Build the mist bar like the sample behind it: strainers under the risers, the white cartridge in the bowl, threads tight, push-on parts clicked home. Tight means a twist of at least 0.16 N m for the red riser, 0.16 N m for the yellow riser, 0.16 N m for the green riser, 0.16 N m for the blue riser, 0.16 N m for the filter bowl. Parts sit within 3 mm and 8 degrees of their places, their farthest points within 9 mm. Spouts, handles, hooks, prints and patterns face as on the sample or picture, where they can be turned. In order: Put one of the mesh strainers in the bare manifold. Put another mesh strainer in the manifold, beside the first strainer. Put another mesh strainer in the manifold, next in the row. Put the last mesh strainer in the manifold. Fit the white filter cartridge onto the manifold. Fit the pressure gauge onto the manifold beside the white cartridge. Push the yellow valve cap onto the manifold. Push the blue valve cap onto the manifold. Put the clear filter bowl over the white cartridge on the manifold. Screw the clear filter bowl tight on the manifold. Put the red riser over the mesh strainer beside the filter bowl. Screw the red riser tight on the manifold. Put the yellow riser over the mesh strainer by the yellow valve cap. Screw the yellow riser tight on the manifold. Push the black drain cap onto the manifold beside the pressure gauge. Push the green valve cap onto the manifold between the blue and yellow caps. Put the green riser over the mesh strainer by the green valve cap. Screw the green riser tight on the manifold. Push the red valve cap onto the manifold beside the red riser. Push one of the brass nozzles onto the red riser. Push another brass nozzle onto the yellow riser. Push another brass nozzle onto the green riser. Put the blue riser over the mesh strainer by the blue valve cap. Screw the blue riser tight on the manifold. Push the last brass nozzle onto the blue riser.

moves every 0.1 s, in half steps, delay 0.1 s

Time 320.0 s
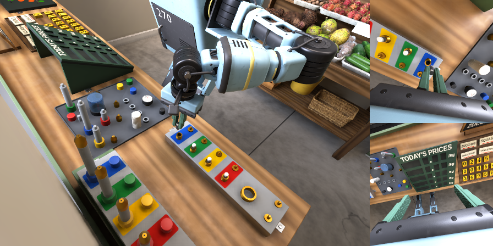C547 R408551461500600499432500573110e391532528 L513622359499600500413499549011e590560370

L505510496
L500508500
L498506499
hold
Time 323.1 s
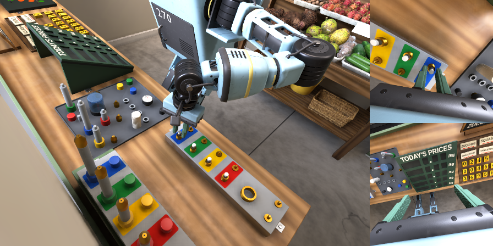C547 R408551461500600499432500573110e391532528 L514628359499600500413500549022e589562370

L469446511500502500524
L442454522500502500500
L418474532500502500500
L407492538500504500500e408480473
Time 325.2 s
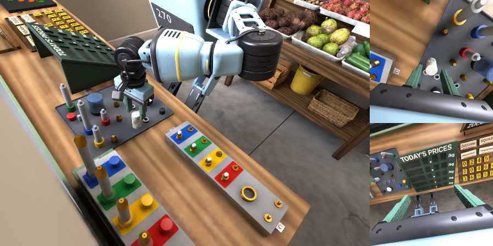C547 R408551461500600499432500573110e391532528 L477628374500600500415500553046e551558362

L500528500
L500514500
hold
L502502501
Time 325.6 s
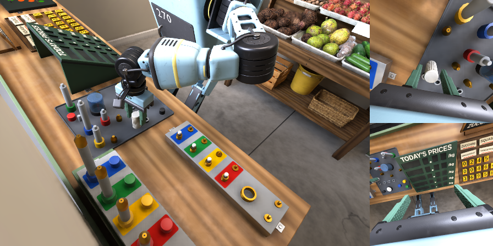C547 R408551461500600499432500573110e391532528 L477633374500600500415500553046e551559362

L502500501500502500482
hold
L500500500500500500500
L500500500500498500497
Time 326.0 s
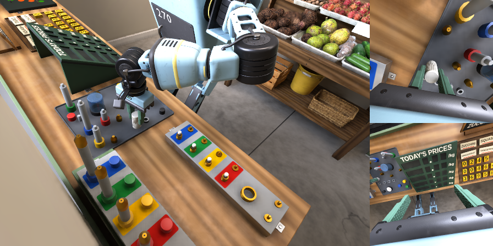C547 R408551461500600499432500573110e390532528 L477633374500600500416499554030e551559362

hold
hold
L500488500
L501472498
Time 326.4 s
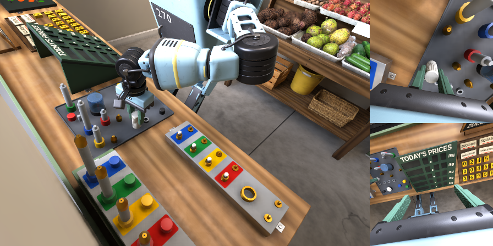C547 R408551461500600499432500573110e390532528 L477632374500600500415500553029e551559362

L507446495
L518428487
L540432471
L561452455e573484506
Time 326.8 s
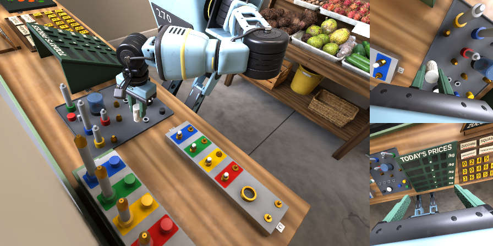C547 R408551461500600499432500573110e391532528 L481619371499600500415499553029e558554362

L578474444e585496510
L584488437e588506513
L586496438e581512517
L586496438
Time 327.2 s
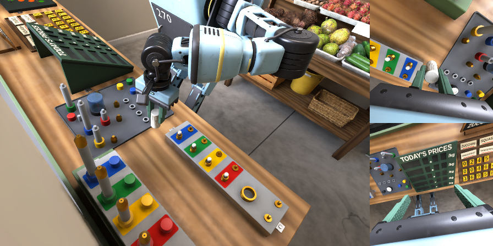C547 R408551461500600499432500573110e390532528 L499616358499600500415499553029e576555365

L586496438
L586496438
L584494437
L586496438
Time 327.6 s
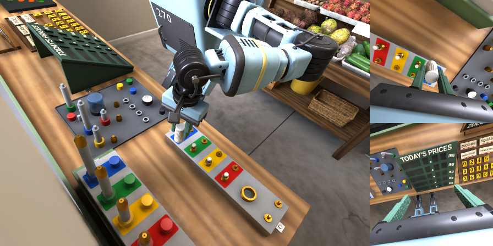C547 R408551461500600499432500573110e390532528 L515615346499600500415499553029e587558369

L586496438
L586496438
L586498438
L586500438
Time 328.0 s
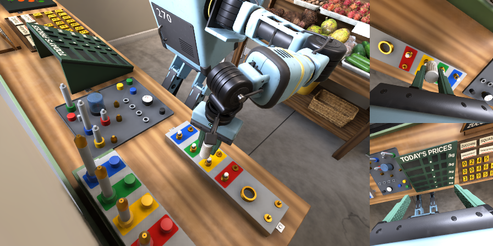C547 R408551461500600499432500573110e390532528 L536614331499600500415499553029e600561376

L586502438
L586506438
L583510439
L577516443
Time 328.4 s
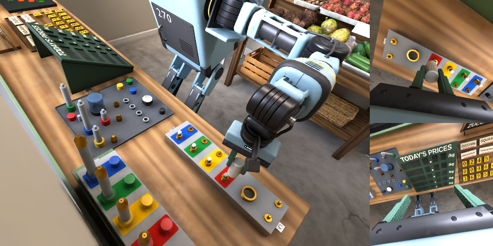C547 R408551461500600499432500573110e391532528 L554615318499600500415499553029e603563378

L555522459
L532526476
L514522491
L504514497
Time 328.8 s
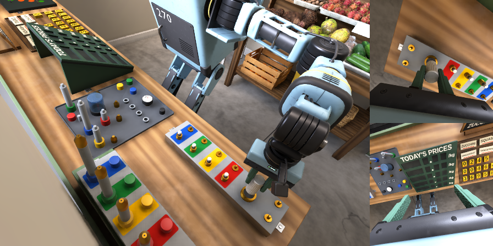C547 R408551461500600499432500573110e391532528 L563620312499600500415499553029e603563378

L500508500
L498506499
hold
hold
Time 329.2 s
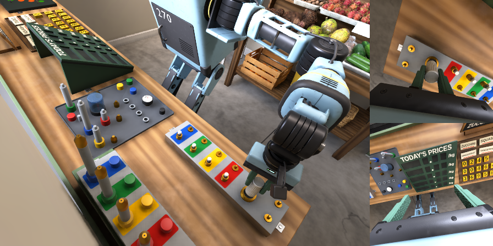C547 R408551461500600499432500573110e391532528 L563621312499600500415499553029e603563378

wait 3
L499502502
L499504502
L500508500
L500508500
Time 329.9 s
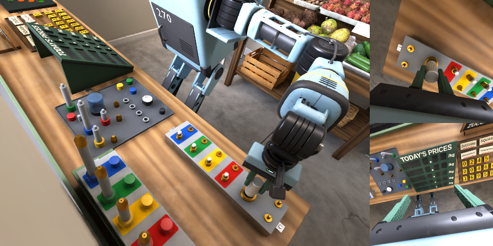C547 R408551461500600499432500573110e391532528 L562622312499600500415499553029e603563378

L500510500
L500512500
L500514500
L500514500
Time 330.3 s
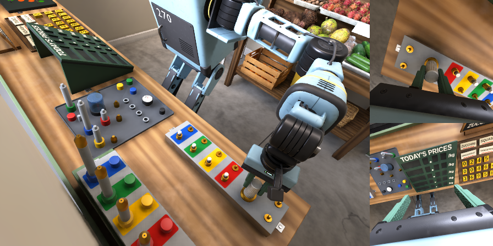C547 R408551461500600499432500573110e391532528 L562624312499600500415499553029e603564378

L500512500
L500508500
L500506500
hold
hold
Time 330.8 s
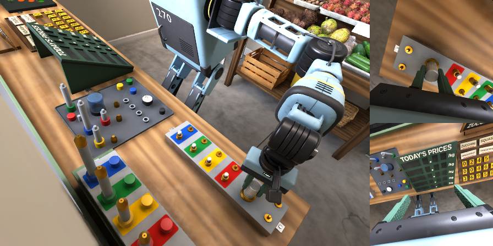C547 R408552461500600499432500573110e391532528 L562626312499600500415499553029e603564378

L500502500
L500500500
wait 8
L500502500
L500504500
L500508500
L500500500
hold
hold
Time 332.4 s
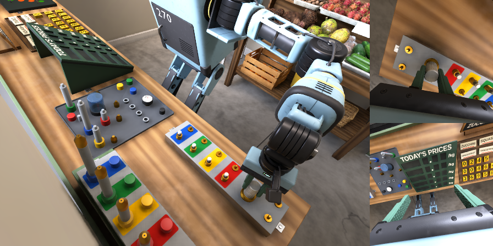C547 R408551461500600499432500573110e390532528 L562626312499600500415499553029e603564378

hold
hold
hold
L500502500
L500504500
L500506500
L500508500
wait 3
L499508502
hold
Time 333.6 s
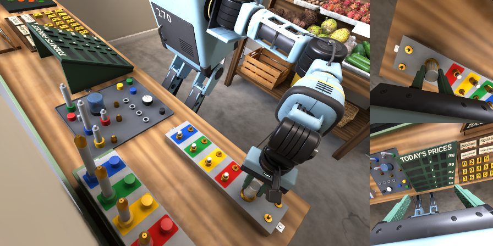C547 R408551461500600499432500573110e391532528 L562626312499600499415499553029e603564378

L502506501
L503506499
L502508496
hold
L500506500
L498508499
